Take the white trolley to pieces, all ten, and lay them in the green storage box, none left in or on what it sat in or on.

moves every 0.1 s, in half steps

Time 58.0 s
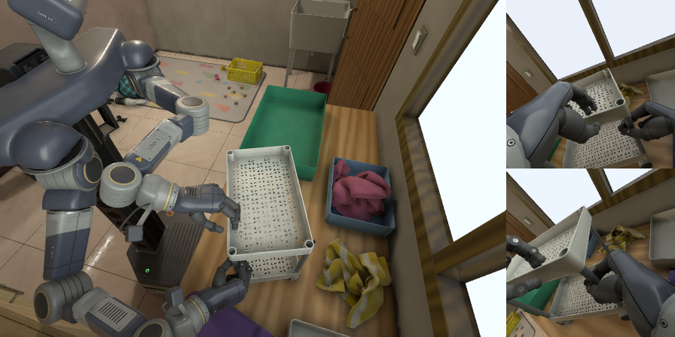C550 R490647303510534593599506487000t512547622i519552626m505553623r489543556l478541551e389655283 L486625313543590488410540481019t515470624i524436625m507438625r490460566l479461559e458603389

L498514504t500497500i500504500m500504500
Rt507522489 L498504504t500497500i500504500m500504500
L498502504t500495500i500504500m500505500
Rt505517492i502487495m500495497 L499502502i500505500m500505500
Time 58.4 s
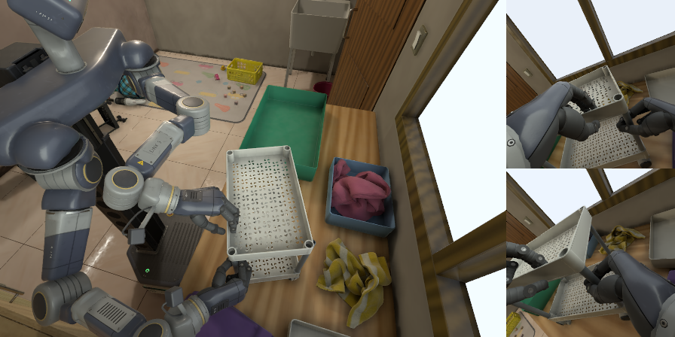C550 R490647303510534593599506487000t512547622i519552626m505553623r489543556l478541551e389654283 L486627313543590488410540481010t515467624i524441625m507442625r490460566l479461559e458604389

Rt502506498i501495499m500498499 Lt500496500i500504500m500505500
R499500502t500499500i499501500m500501500 L496498503t500496500i500505500m500501500
Rt499498500i496502500m500502500 Lt500495500i500505500m500499500
R497500501t499497500i497502499m500504500 Lt500499500i500505500
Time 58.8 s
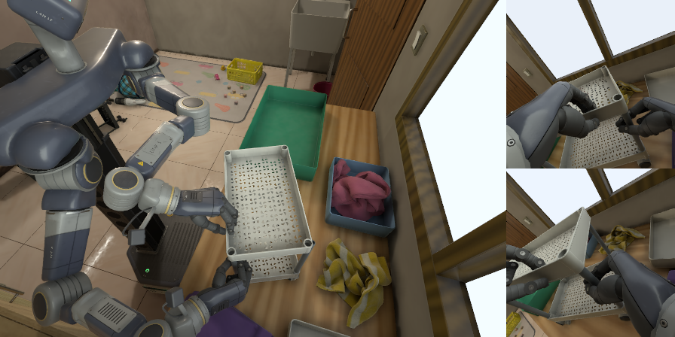C550 R490648303510534593599506487000t513544623i519554627m505554623r489543556l478541551e389654283 L486628313543590488410540481003t515463625i524446626m507445626r490460566l479461559e458604389

R497502496505500498500t500498499i498506500m500505500 Lt500491496i499503498m499506497r500500499l500500499
R498504490512500494500t501486501i500516499m500513502r500498504l500500503 Lt502480491i497507496m499511495r500500497l500500498
R499506484520500492500t502483501i503518497m501510502l500499503 Lt503472487i497510494m499514493l501500497
R499510479525500490500t502485502i504510497m501506502r500498507l501498506 Lt503475489i497511495r500500497
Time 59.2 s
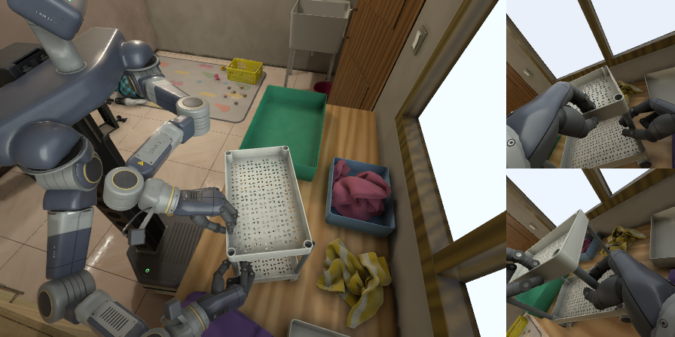C550 R490648301511526596599504488018t513532623i519565626m505566624r490542559l478541553e390656285 L486628313543590488410540481000t515460623i523447625m507447625r490460563l479461558e458604389

R498508481522500491500t502494501i504503499m501501501r500500504 Lr500500497l501499497
R499504488516500494500i503499501r500500504l500500503
Ri502498501m500501500l500500502 Li498512494m496513493r500500497l500500498
Rr500500502 Lr499500497l500500498
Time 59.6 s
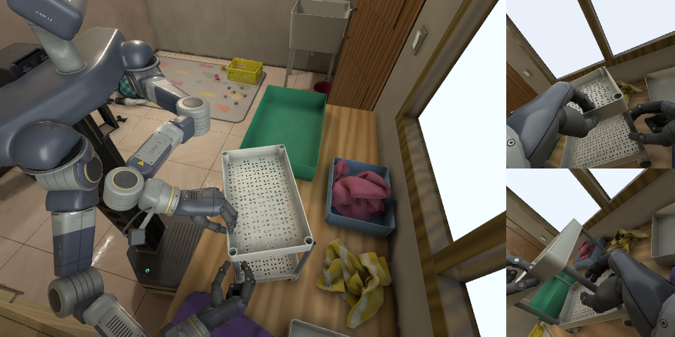C550 R490649297512513598599500488026t515526624i523568625m506567625r490541564l478540558e392659288 L486628313543590488410540481000t515460623i523447625m508447625r491460560l479460555e458604389

Rr500500502
Rl501500501
R499500502500500500500t500504500i500496500m500496500r500499501 Li497512495r500499498l500499498
R500502500504500500500i500495500m500495500
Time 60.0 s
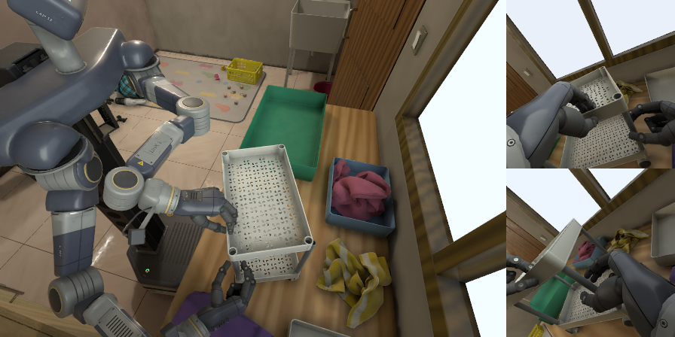C550 R491650297512513598599501488022t515528624i524565626m506566625r490541566l479540559e392659288 L486628313543590488410540481000t515460623i524447625m505447625r490460557l479460552e458604389

R502502496508500502500t500504500i500494500
R501500498505498503500t500504500i500494500m500495500
R497496501i500494500m500495500 Lr500498499l500499499
Rt500504500i500494500m500495500
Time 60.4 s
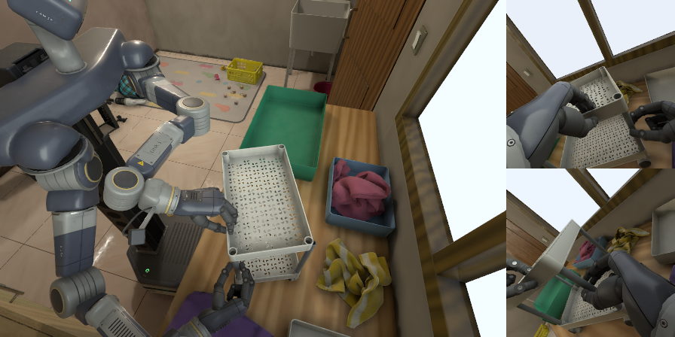C550 R491650297511509599599502489013t515532624i524559626m506560626r490540566l479540559e393659287 L486628313543590488410540481000t515460623i524447625m505447625r490458556l478459551e458604389

R496496503t500499500i500498500m500499500
R498496504t501509497i499495498m500496498r500500499l500500499
Rt502519494i498491496m500492496r500500497l500500497
Rt503526490i498488494m500489494
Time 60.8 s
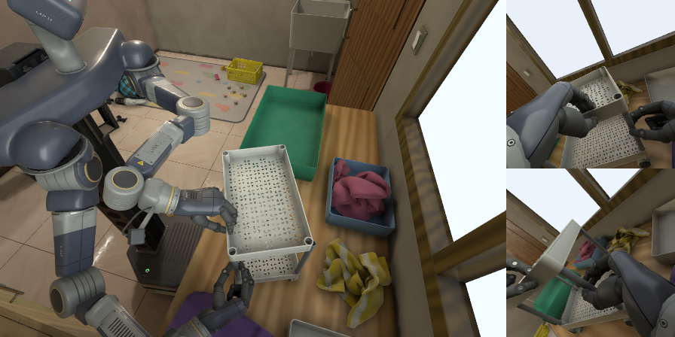C550 R491650297511509599599502489010t515533624i524558626m506559625r490540564l478540557e393659287 L486628313543590488410540481000t515460623i524447625m505447625r490458556l478458551e458604389

Rt503524491i498488495r500500497
Rt503524491i497487495m499488495r500500497l501501498
Ri497487495l501501498
Rr500500497l501501498
Rt504532485i497483493m499485492r500501497l500501498 Lt504472486i496515493m500517490
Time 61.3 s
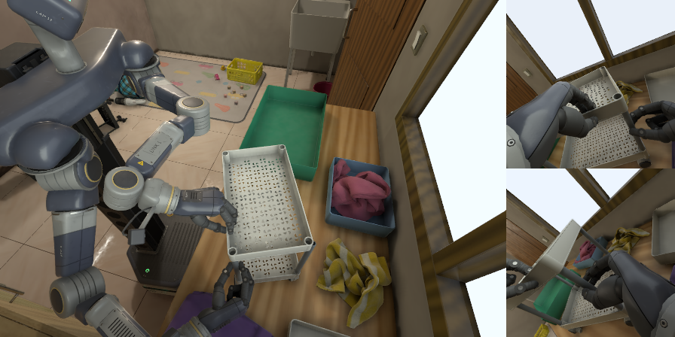C550 R491650297511509599599502489009t515534624i523557625m506558625r490540560l479541555e393659287 L486628313543590488410540481000t515460623i524447625m505447625r490458556l478458551e458604389

Rt505533484i497482493m499484492l500500498 Lt504471485
R497500501t505534483i497482492r500501497l500500498 L498496504503500499500t504470485i497516492m500518489
R497502501l500501498 L498494504i500517492
L499490502503498499500
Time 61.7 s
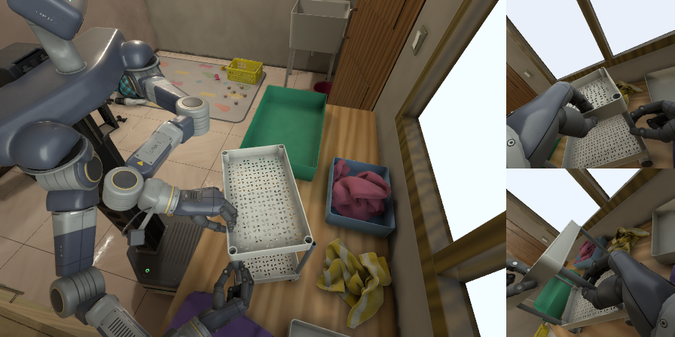C550 R491650297511509599599502489008t516534624i526557626m508558625r490541557l478541552e393659287 L486627313543590489410540482000t514459623i519447624m505447625r490458556l478458551e458604389

R497502501t504533484m498483491r500501499 L497486501503498499500
R497502501 L496484503503500499500
L498480504503500499500
R499504502 L498476504504500500500
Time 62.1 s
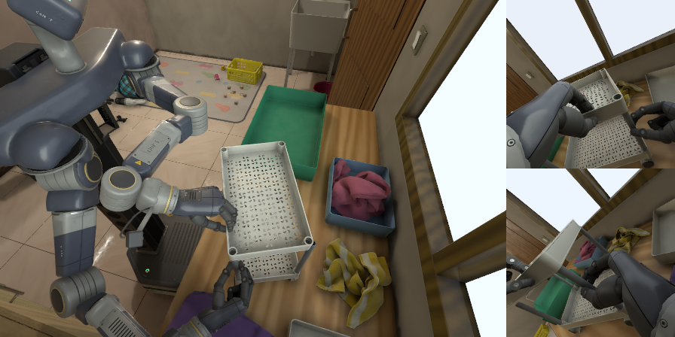C550 R491650297511509599599502489008t518534624i527557626m510558625r490542556l478542551e393659288 L486626312542590492410540483000t514460623i519447624m505448625r490458556l478458551e457602388

R498504499500502500500 L496472503
R499506497 L496468505503498499500
R501506498498502504500 L496462505502498501500
R502506501497500505500 L496458505t502469484
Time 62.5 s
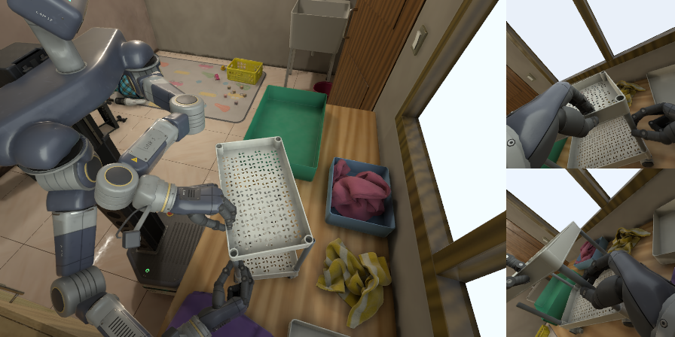C550 R491649297511509599599502489008t519534624i527557626m510558625r490542556l478542551e393659288 L485622312541591494409539484000t517460624i519448624m505448625r490458556l478458551e455600387

R502506501496500505500 L497458505497500501500
R502508501496502505500 L497464505
L497472505t499469484
hold
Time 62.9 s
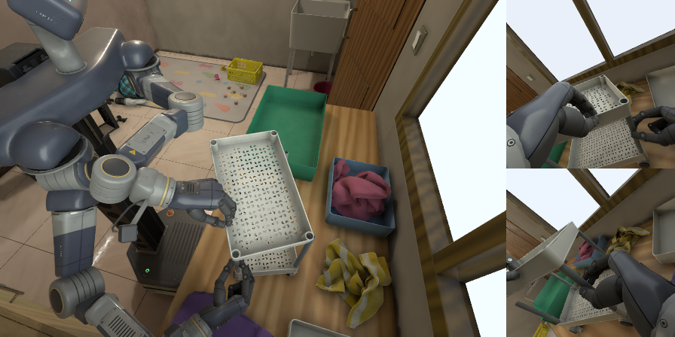C550 R491649298511510599599504489008t521534624i527557626m510557625r490542556l478542551e393659287 L485618312539592494409538484000t517460624i519447625m505449624r490458556l478458551e455598387

hold
Rt497535483m495487493r500501499
R501508498 Lt498470484
hold
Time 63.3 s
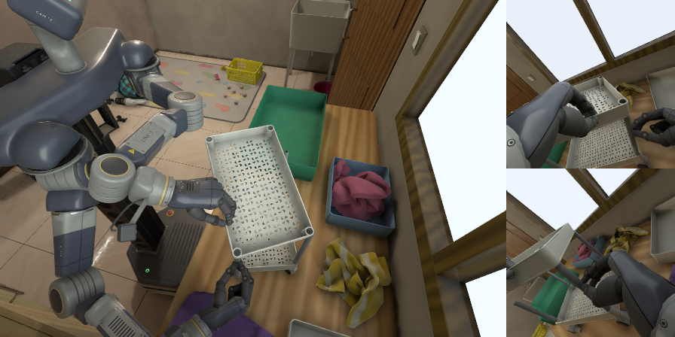C550 R492650297511511599599505488000t517549619i525552624m505549620r490543556l478542551e393659287 L485616312540591493409538483000t516460623i519447625m505449624r490458556l478458551e455597387

Rt503518490i495486494m500493497 L496494505500500500500i500518491
Rt503516491
Rt499489506i499500502m502505505r500497511l501497509 Lt496471485i499518491m500514491
Rt499491506i498500502m501504505 Li496512494
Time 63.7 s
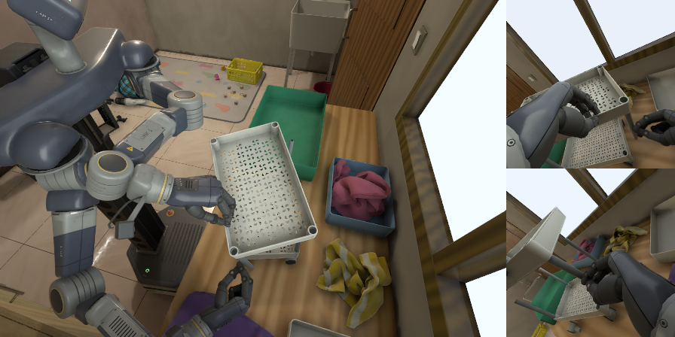C550 R492651297511511599599505488000t516550619i526551624m505548621r490542557l478541553e393659287 L485616312540592493409538483000t516461623i526449624m505449624r490458556l478458551e455597387

Rm501503504 Li495508496m499516489
Rt499495502i498497499m500503502l500500502
Rt499497501i498495498m500502501r500501498l500500498 Li496512495
Rt499498501m500501501r500500497 Li497515493m498516490
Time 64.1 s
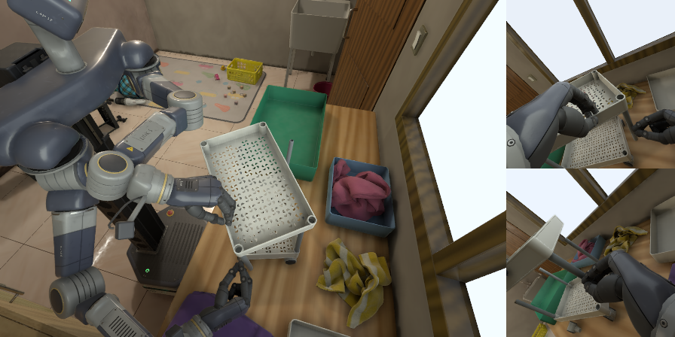C550 R492650297511511599599505488000t516547622i524553626m506548623r490540566l479539559e393659287 L485616312540592493409538483000t516459623i524446625m507449624r490458556l478458551e455597387

Rt499497501i499496499m500502501r500500497l501500497
Rr500500497l501500498
Rm500503501l500501498 Li494510496
Ri499496499r500501498
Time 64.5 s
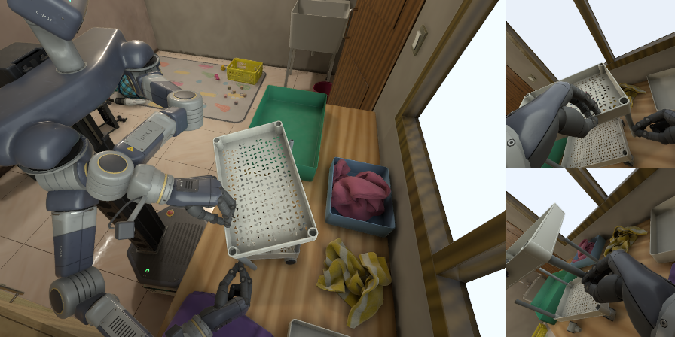C550 R492650297511511599599505488000t516547622i524553626m505548624r490540562l479539556e393659287 L485616312540592493409538483000t515460623i526448624m506448624r490458556l478458551e455597387

Rt500496501l500501499
Ri499497499 Li496515493
Rt500496500m499503502 Li497518491
hold
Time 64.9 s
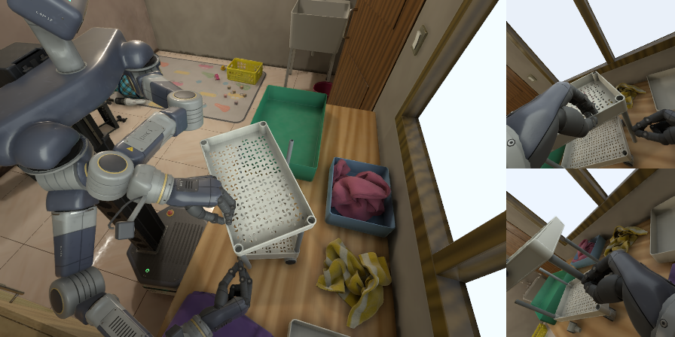C550 R492650297511511599599505488000t516546622i525552626m505548624r490541561l479540555e393659287 L485616312540592493409538483000t514459623i520446625m506449624r490458556l478458551e455597387

Ri500498499 Li499519491
Li501520490
hold
Li497514493m499517489
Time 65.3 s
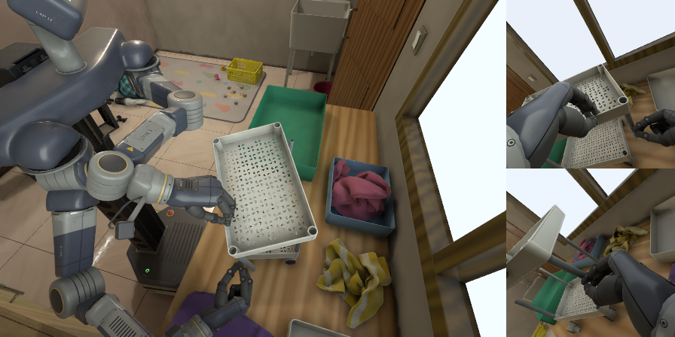C550 R492650297511511599599505488000t516544622i525551626m504551625r490541561l479540555e393659287 L485616312540592493409538483000t513460623i524449624m506448625r490458556l478458551e455597387

Rm501500500 Lt501470485i497510496
Ri499499500
Li498514493
Lt501471485i497514493
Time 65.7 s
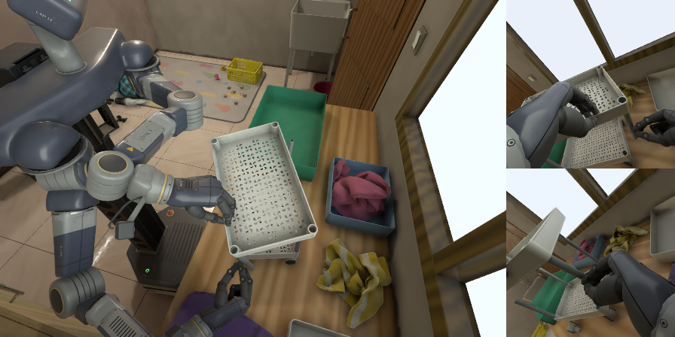C550 R492650297511511599599505488000t516543622i524551626m505551625r490541561l479540555e393659287 L485616312540592493409538483000t513460623i524448625m505448625r490458556l478458551e455597387

Rm500499499
Rm500500499 Lt502471485i496512494
R499500502503498495500t501496501i500503500m500504500r500500501l500499501 Li496510495
R499502502507496490500t500488502i501512501m501511501r500500502l500500502
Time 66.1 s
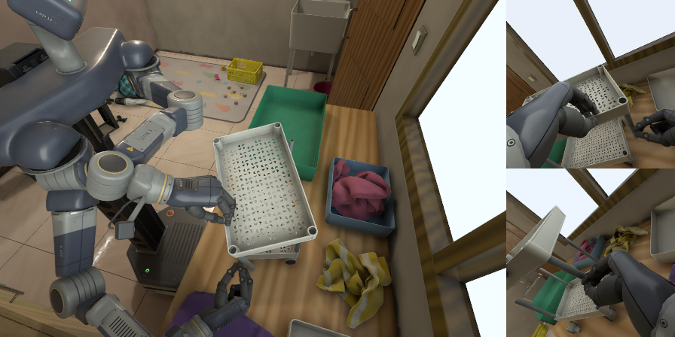C550 R492651297511510599599503489000t515543622i524551626m505552625r490541561l479540555e393659287 L485616312540592493409538483000t513460623i523447625m505448625r490458556l478458551e455597387

R498504504510494489500t500483502i501512500m501515501r499501503l500500503 Li497514493
R498504504510494487500t500486501i501515501m500512500r499500503l500500502
R499504502509496486500i501512499m500507500r500500502l500500502
R498504504508496488500i499510499 Li496513494m499518488
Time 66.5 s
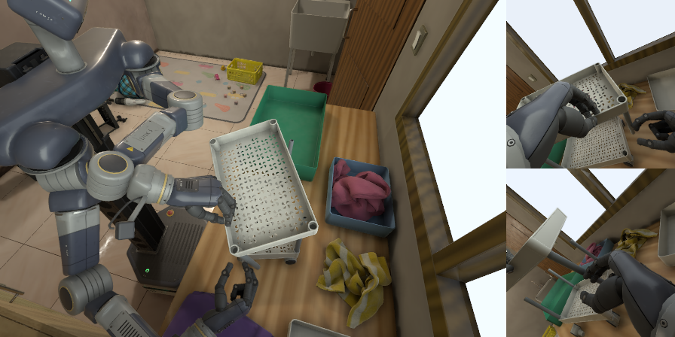C550 R492652297508502600600494492025t516526624i525566626m506566625r490541565l478540558e397661289 L485616312540591494409538483000t513460623i525448624m505448624r490458556l478458551e455597387

R504502506506496492500r500499501l500499501
R511500510t499500501i498503499e513494495
R515502511502498496500e516492494 Lt503471485
R518504513503498495500i499500500l501500500
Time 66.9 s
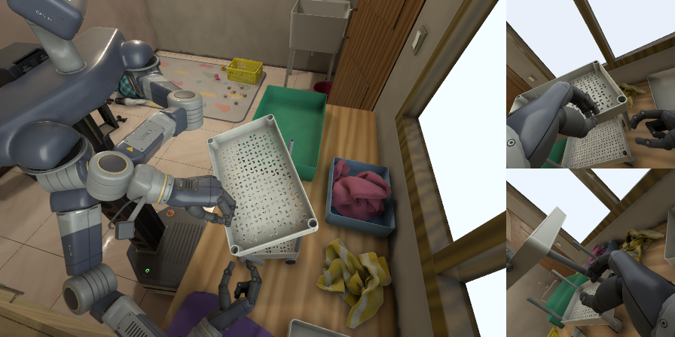C550 R494652298505499600599490494028t515526624i523571624m506567626r490540566l478539559e399660289 L485616312540591494409538483000t514460623i526448624m507449624r490458556l478458551e455597387

R516504512503498495500i499499501
R514502509i500499501
R506500505503500499500i500499501
Ri501499501
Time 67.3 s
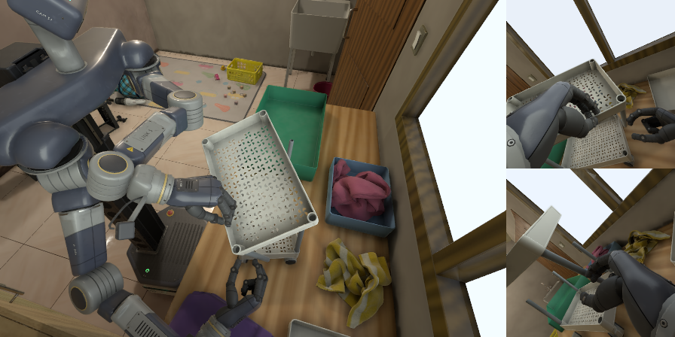C550 R497653300504496600599487495027t515526625i523569625m506567626r490540566l479539559e403660290 L485616312540591494409538483000t514460623i526448624m507449624r490458556l478458551e455597387

hold
Ri501499500
Lt503470485
Rt500497500i501504500m500504500
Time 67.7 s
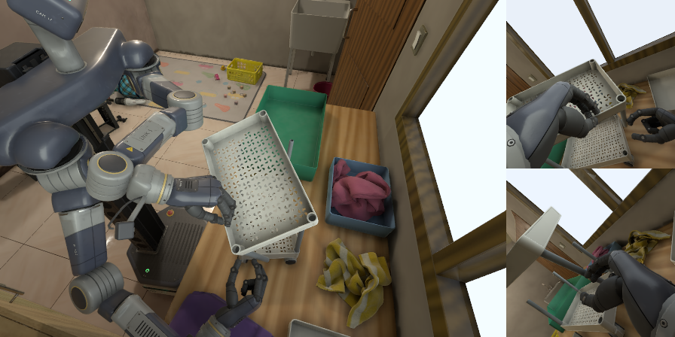C550 R497653300505496600599488495026t515526625i523567625m506567626r490540566l479539559e403660290 L485616312540591494409538483000t514460623i526448624m507449624r490458556l478458551e455597387

R495498502i500506500
R492498498t500497500i500506500
R489498495i500504500
R489500490 Lt504470485i494514494
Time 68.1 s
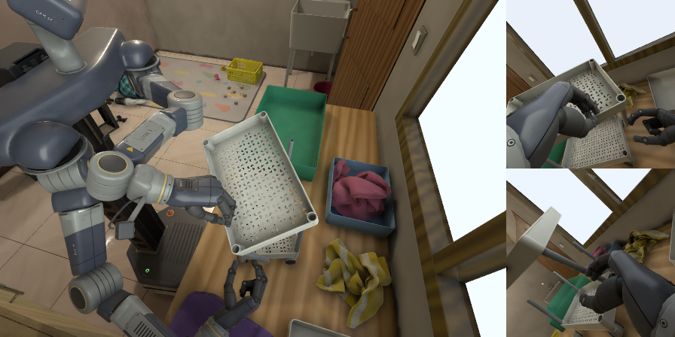C550 R496653299505496600599488495034t515523625i524572625m506571626r490540566l479539559e402660290 L485616312540591494409538483000t514460623i526448624m507449624r490458556l478458551e455597387

R490500489
R493498488
R496498489i500499500 Li498517492m498516490
R498498495i500498500 Li498519491
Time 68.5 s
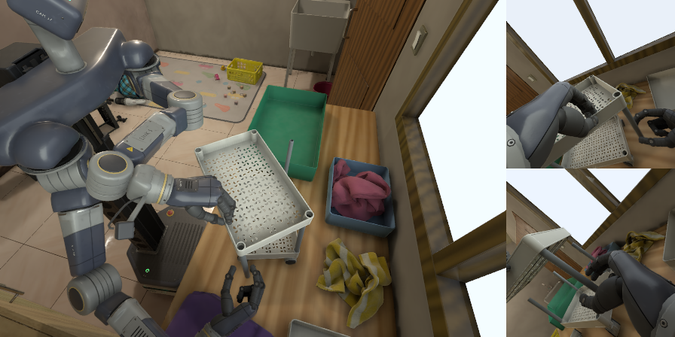C550 R495654296505496600599488495034t515523625i524573625m506571626r490540566l479539559e402659289 L485616312540592493409538483000t516459623i520446625m506449624r490458556l478458551e455597387

R498498499 Lt502472486i499520490
R497498501
Lt498471485i495516492
hold
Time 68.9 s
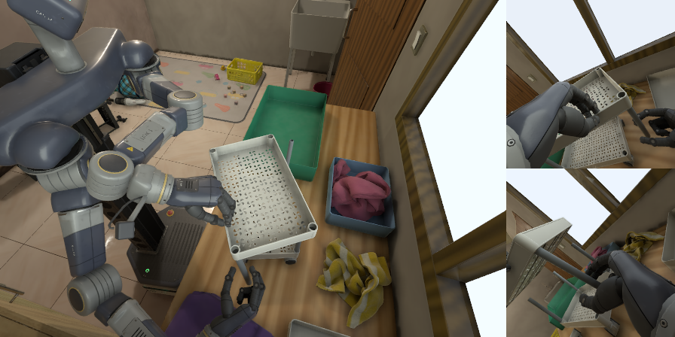C550 R495654295504496600599488495034t515523625i524572625m506571626r490540566l479539559e403659289 L485616312540592493409538483000t518460623i526447625m506449624r490458556l478458551e455597387

hold
hold
hold
hold
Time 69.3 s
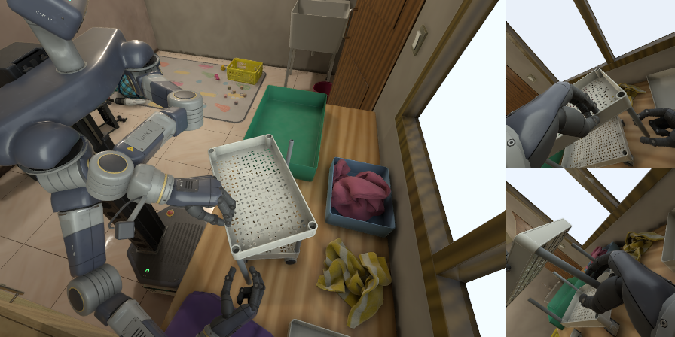C550 R495654295504496600599488495034t515523625i524572625m506571626r490540566l479539559e403659289 L485616312540592493409538483000t518460623i525447625m506449624r490458556l478458551e455597387

hold
R499498502498500499500t500502500m500499500 Lt497471486
R499494502495500502500t500504499i500499500m500498499
R500490500489502504500t501512497i499495499m500494498r500501499l500500499
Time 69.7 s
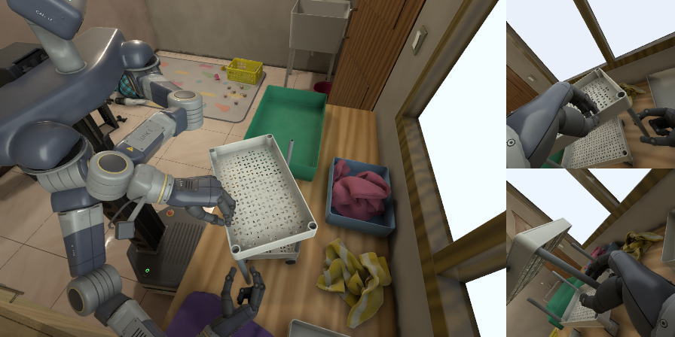C550 R495653295504498600599488495032t515524624i524571625m506570625r490540566l479539559e403659288 L485616312540592493409538483000t518460624i525447625m506449624r490458556l478458551e455597387

R500486496484502506500t500503500i500499500m500499500r500500501l500500501
R503482495479502508500t501508498i500496499m500496499r500500499l500500499
R503482495481504507500t500497502i500499501m500499501r500500501l500500501
R501488498488502503500t500501501i500497501m500496501
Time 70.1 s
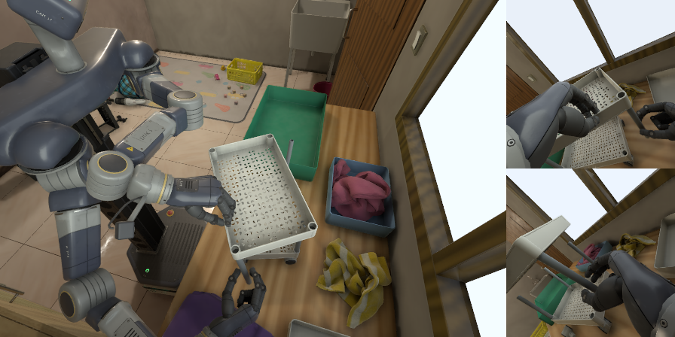C550 R496651293506511599600492494020t516532623i524567625m506566624r490540565l478539559e401655285 L485616312540592493409538483000t518460624i525447625m506449624r490458556l478458551e455597387

R500492500493500501500i500497501m500497501e497486488
Rt500504500i500495500m500495500
Rt500505500i500494500m500495500
R496496503i500494500m500495500
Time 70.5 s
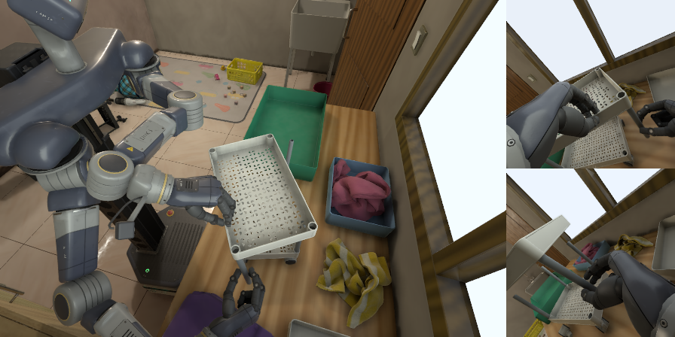C550 R496650293506514599600493495015t515532624i523563626m506562625r490540566l478539560e401654283 L485616312540592493409538483000t518460624i525447625m506449624r490458556l478458551e455597387

Rt500499500i500494500m500499500 Lt496471485
Ri500493500
Rt500506499i500497499m500497499
Rt502519494i499494497m500492497r500500498l501500498
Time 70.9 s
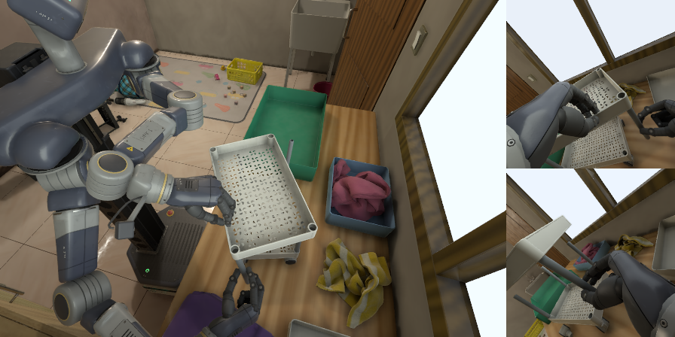C550 R496650293506514599600493495013t515531625i524558626m506560625r490540566l478539560e400654283 L485616312540592493409538483000t517460624i525447625m506449624r490458556l478458551e455597387

Rt503529489i498490495m500487494r500500497l501500497 L499500502t496474487i495513494m499515490
Rt504530487i497486494m499486493 Lt494481492i496510496m499512493r499499500
Rt504528488r500500497l501500497 L500502500t494485494i497508497m499510494
Rr500500497 L500506496t495489496i499507497m500508495
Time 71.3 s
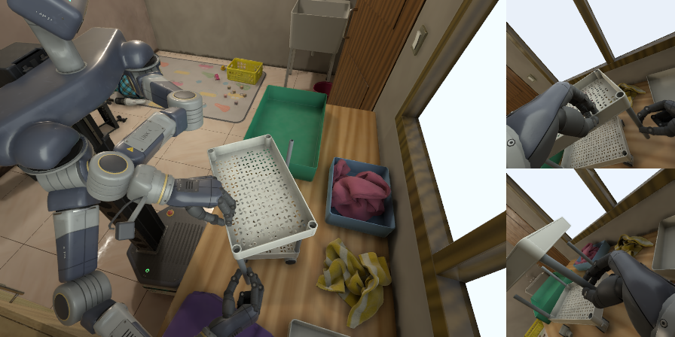C550 R496650293506514599600493495009t515535624i524559626m506559625r490540563l479539557e400654283 L485616312540592493409538483000t516460624i523446625m505449624r490457556l478458551e455597387

Rl501500498 L502510492t496490496i499506497
R498496504r500500497l500500498 L502512487t497491497i499506498m501507496
L503510484t497492497i499505498m500506497
Ri498485494r500501497l500500498 L504510482t498493497m500505497
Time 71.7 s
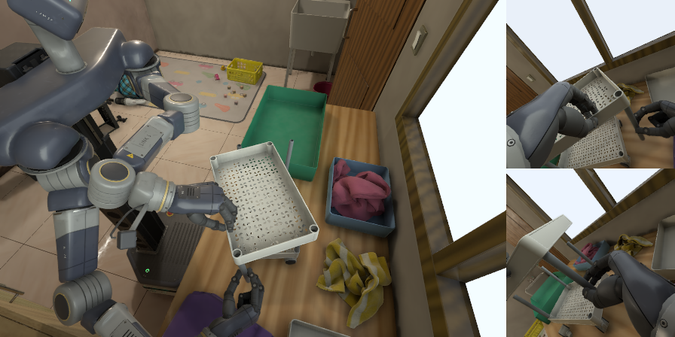C550 R496650293506514599600493494009t514535624i523559626m505559625r490540560l479539554e401654283 L486618309540592494409538483000t514461624i524446625m505449624r490457556l478458551e452598384

R497494505500500500500 L505510480t499493498m500504498
Rr500501498l500501498 L505510480t501493498
L501508483t503493498
L502506487t503493498i499504499
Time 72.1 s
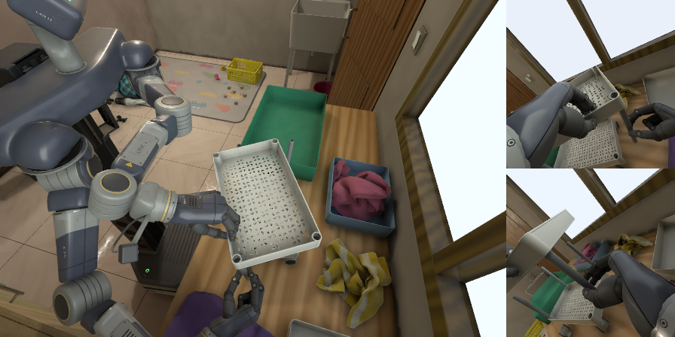C550 R496650293507514599600493494008t514535624i525558625m505559625r490541557l478540552e401654283 L487620305540592494409538483000t511462624i523447625m506449624r490457556l478458551e447598381

Rm500485493r500501499l500501499 L502504492
hold
Lt503493498
Rt505527489i496485494r499501499l500501499
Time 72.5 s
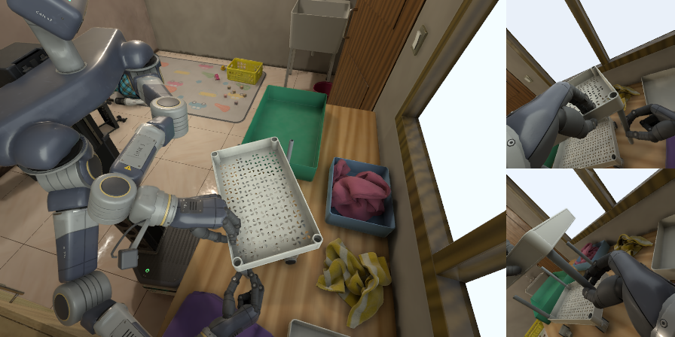C550 R496650293507514599600493494008t514535624i525558625m506559625r490542556l478541551e401654283 L488620303540591494409538483000t512462624i523447625m506449624r490457556l478458551e445598380

hold
R496496503500502500500t506531486i496483493m499484491 Lt504490497i499505497m500505497l500500501
R496496505500510500500t507533484i497482492m499482490r500501500 L497500501498500499500t505479492i498511495m499510494r500501501
R494498504502520501500t507534483i497481492 L496500503496500498500t507468484i496516492m499515490
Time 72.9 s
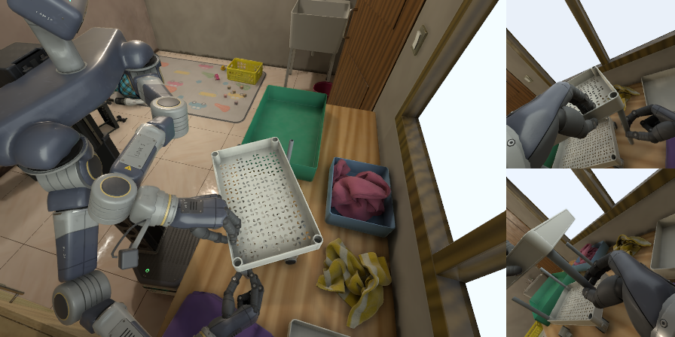C550 R496650293510514599599494491008t514535624i524558625m507559625r490543556l478542551e399655284 L488620303540591493409538483000t513462624i523447625m505449624r490457556l478458551e445598380

R493498506503528504500 Lt507467483m499516490
R492498507503534504500 L500502504494500499500r500499499
R490500506501536503500 L498500504494502499500t508469484i498516492
R493500506501530503500 L498500504496502498500
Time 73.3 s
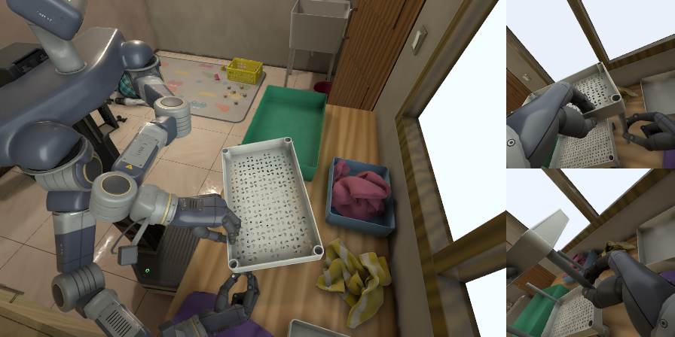C550 R496651293532513594595497468008t515536624i526558625m510559625r490543556l478542550e389663292 L488620303541591490409539482000t513460623i520449624m506448624r490457556l478458551e447598381

R498500504500506500500 L498500504496500498500
R504500502499478497500e527474466
R506500501497466496500t507533483m495481489 Li502516492l501500499
R506500501497464496500
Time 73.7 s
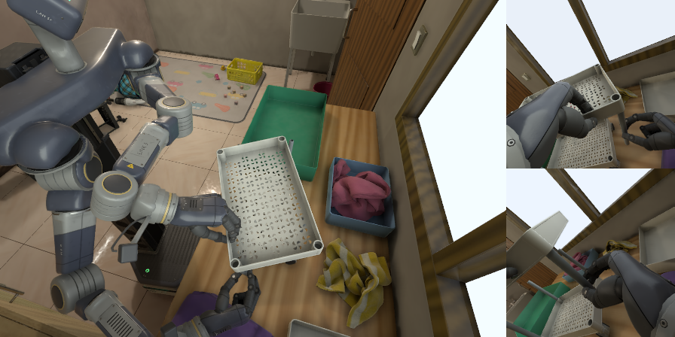C550 R496651293524513596597496477008t515536624i526558626m508559625r490543556l478542550e392660289 L488620303541591489410539482000t513461623i518448624m506449624r490457556l478458551e448599382

R504500502497464496500
R503500504496464494500t508534483i494481491m502484492
R505498504496464494500
R505498504497464496500 Lt504469484
